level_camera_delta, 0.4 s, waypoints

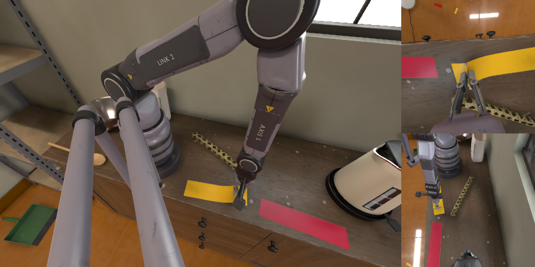R 119 519 226, 0 100 0, -100 0 10, 3. Camera 566, 0 73 68, 100 0 0

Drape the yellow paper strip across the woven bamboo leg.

R500475500500500499502
